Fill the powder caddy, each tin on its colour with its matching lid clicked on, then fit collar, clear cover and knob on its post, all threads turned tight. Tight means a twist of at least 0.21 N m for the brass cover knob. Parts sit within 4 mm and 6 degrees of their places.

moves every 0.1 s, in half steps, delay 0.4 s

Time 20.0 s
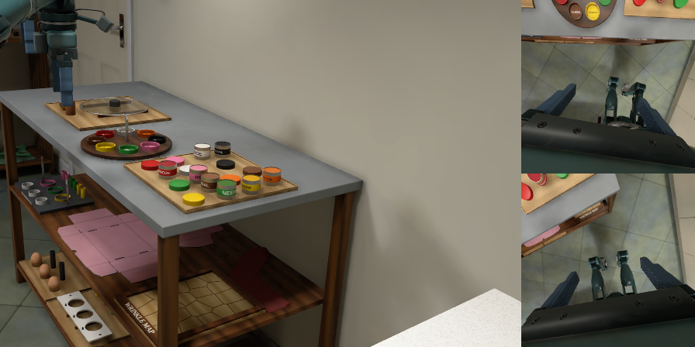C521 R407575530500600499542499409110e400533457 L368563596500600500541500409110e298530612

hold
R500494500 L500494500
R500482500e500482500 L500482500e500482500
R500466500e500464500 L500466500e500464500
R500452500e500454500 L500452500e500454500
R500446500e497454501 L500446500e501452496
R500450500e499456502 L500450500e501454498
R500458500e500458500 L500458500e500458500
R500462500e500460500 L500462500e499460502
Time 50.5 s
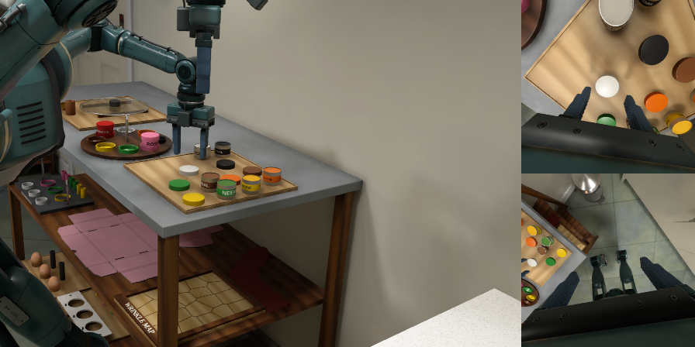C521 R478557494500600499508499400110e446514427 L463627605500600500595500468060e394557634

L500516500e508492497
L500508500e508492497
hold
hold
hold
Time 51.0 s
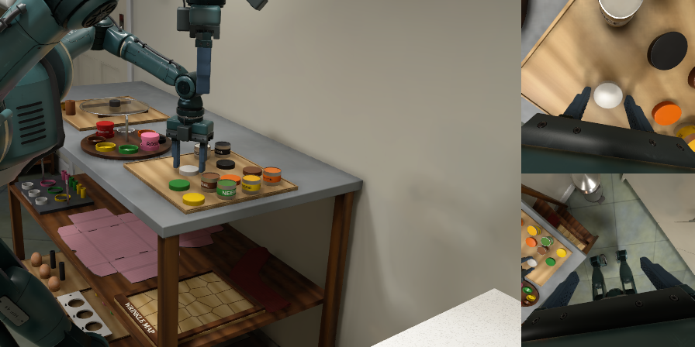C521 R478557494500600499508499400110e446514427 L462636606500600500595500468060e398555633

L500500500500500500479
hold
hold
hold
hold
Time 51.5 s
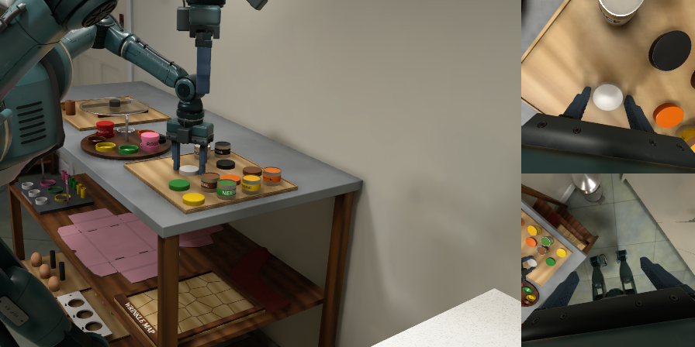C521 R478557494500600499508499400110e446514427 L462637606500600500595500468060e398554633

hold
L501482509
L504462521
L512452546
L515456569
L518462585
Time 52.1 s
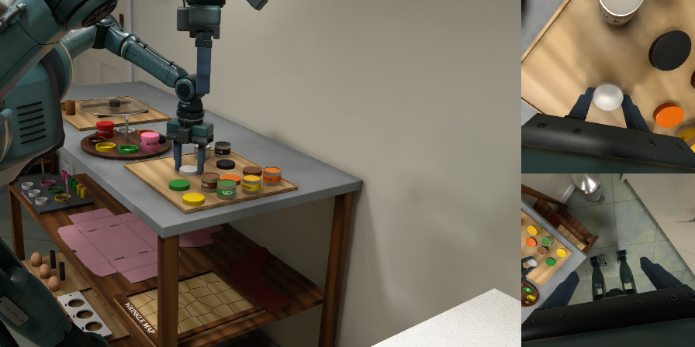C521 R478557494500600499508499400110e446514427 L462637606500600500595500468051e398554633

L518466589
L516470582
L515476571
L511482552
L508488533
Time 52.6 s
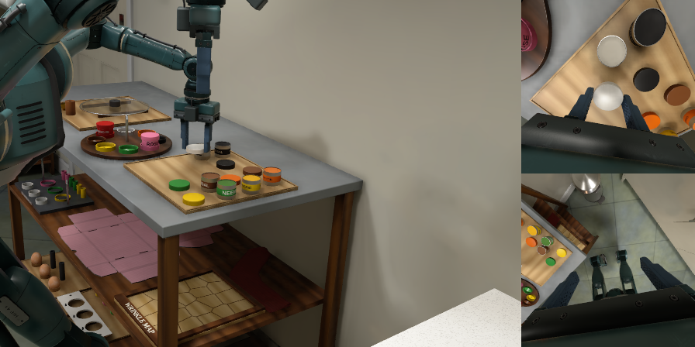C521 R478557494500600499508499400110e446514427 L466626622500600500595500468051e393555634

L505494515
L502498505
hold
hold
hold
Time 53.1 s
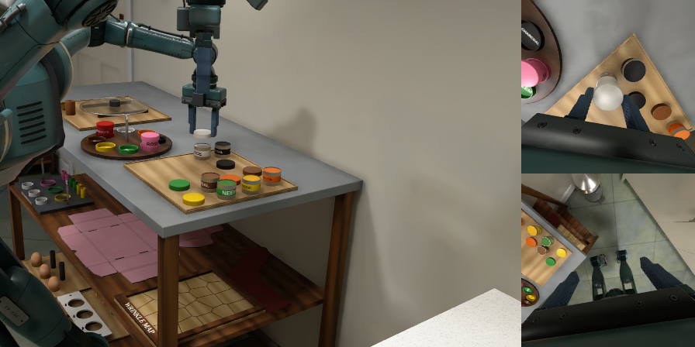C521 R478557494500600499508499400110e446514427 L469620636500600500595500468051e394553633

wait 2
L499514504
L498528506
L496538505
L499538502
L500532500
L500524500
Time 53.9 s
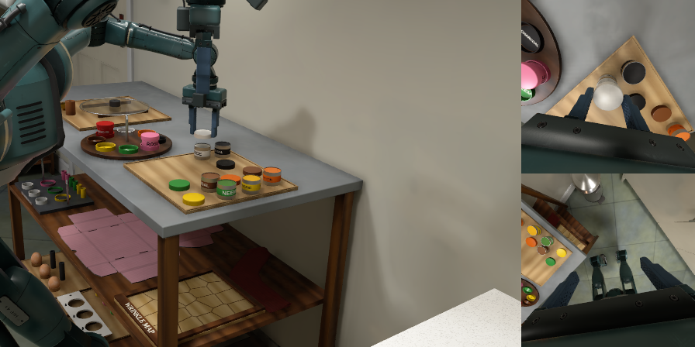C521 R478557494500600499508499400110e446514427 L469622637500600500595500468051e394553633

L500522500
L498524499
L497532501499500502500
L499536502
hold
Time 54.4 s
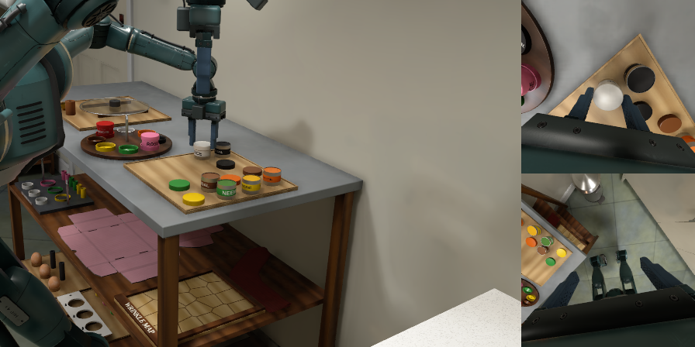C521 R478557494500600499508499400110e446514427 L469630637501600500595499468051e396554633

L497532501
hold
hold
L497512501
L498492499
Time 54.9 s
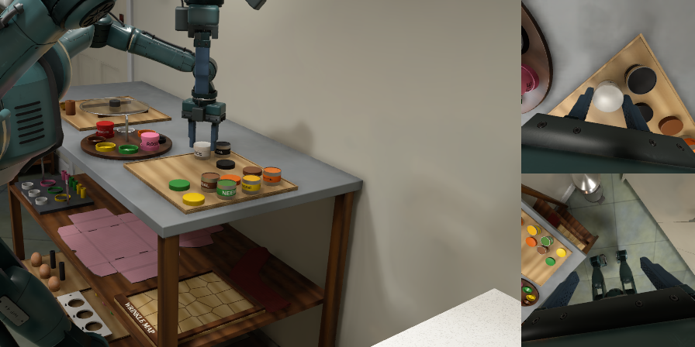C521 R477557493500600499508499400110e446514427 L469631637500600501595500469051e397554633

L497466501e488508504
L491440507e476508506
L465436523
L442444541
L424464554
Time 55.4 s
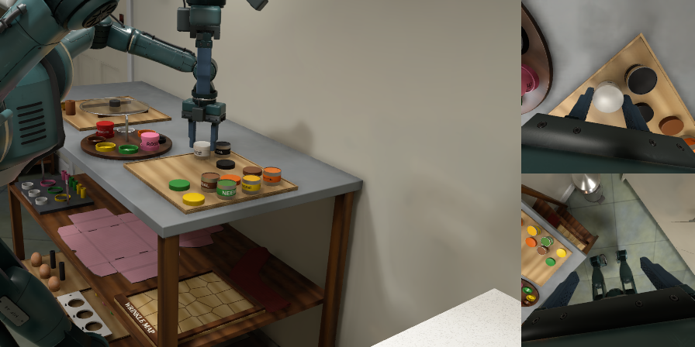C521 R478557494500600499508499400110e446515427 L468629637500600500595500468050e396555633

L417478557
L414486558
L413488560
L413490562e458560485
L411490561e458534487
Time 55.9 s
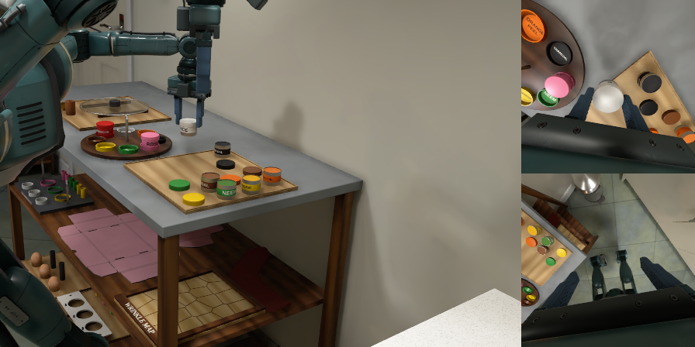C521 R478557494500600499508499400110e445514427 L455617646501600500595499468050e383565636

L411490561e452510489
L413488562e454494492
L413490562e460496492
L415492561e471508491
L422502555e478512491
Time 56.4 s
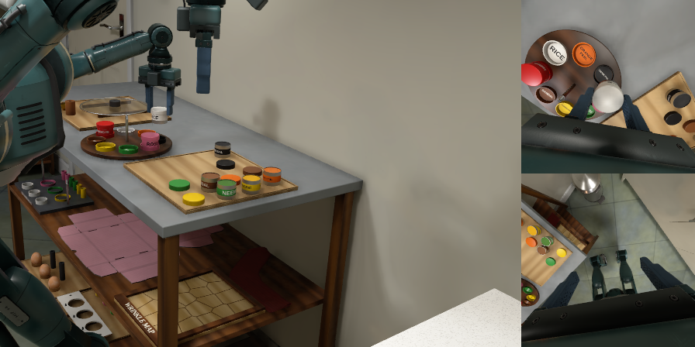C521 R478557494500600499508499400110e446514427 L431613663501600500595499468050e367585632

L435512545
L458520530
L478520517
L493514506
L497508501
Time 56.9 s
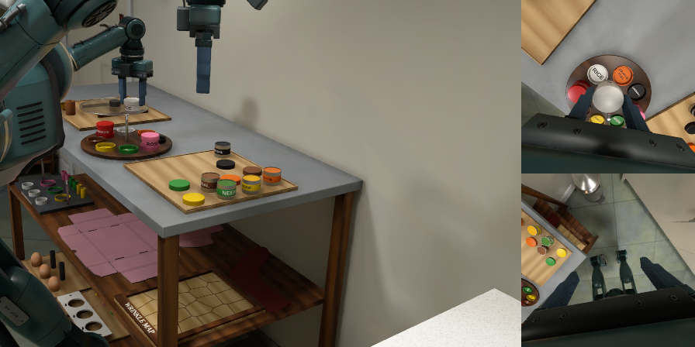C521 R478557494500600499508499400110e446514427 L411613676501600500595499468050e360586630

L500502500
hold
hold
hold
hold
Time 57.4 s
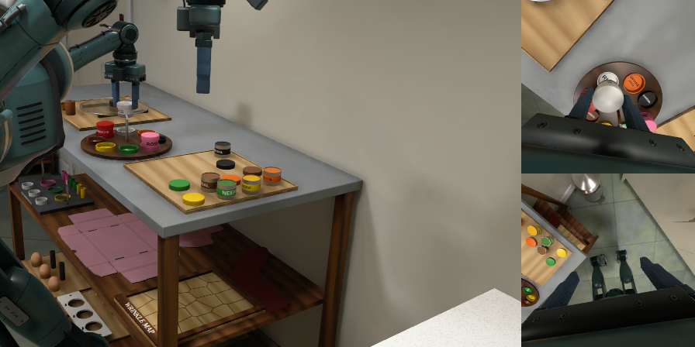C521 R478557494500600499508499400110e445514427 L407616679500600500595500468050e358588629

L500516500
L500536500
L500548500
L500548500
L500540500
L500528500
L500520500500500500500
L501514498
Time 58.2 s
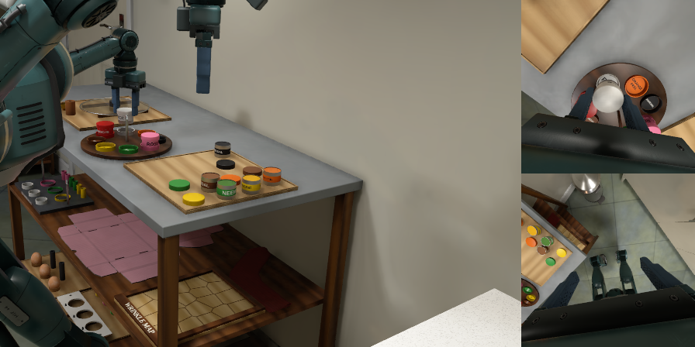C521 R478557494500600499508499400110e445514427 L407622679500600500595500468050e357590628

L500508500
L500504500
hold
hold
L500504500499500502510
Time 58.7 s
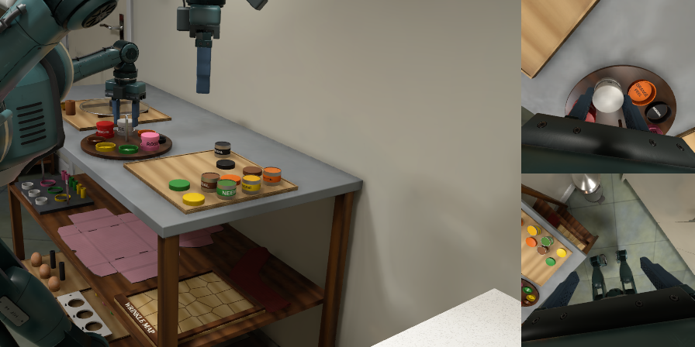C521 R478557494500600499508499400110e445514427 L407630679500600500595500468050e356592627

hold
hold
hold
L500486500
L500462500
L503434497e507478509
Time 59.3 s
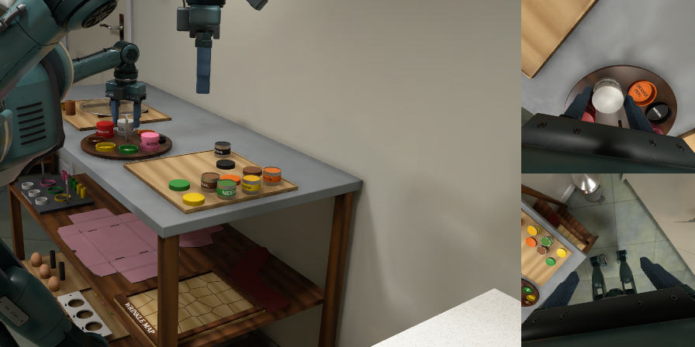C521 R478557494500600499508499400110e445515427 L407630679499600500595501468060e356592627

L512414492500502500500e514470514
L532422479500506500500e520472515
L560450457500512500500e524478514
L582482442500514500500
L588502436500516500500
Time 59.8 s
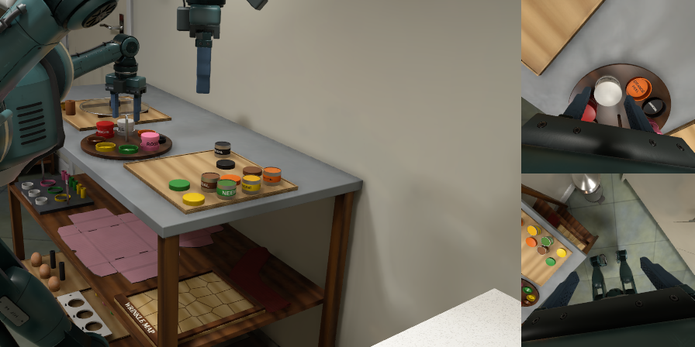C521 R478557494500600499508499400110e445514427 L407623679500600500595500468060e357590628

L589512435498518499500
L589516435498518499500
L591516435498516499500
L591516435501516498500
L591516435501516498500
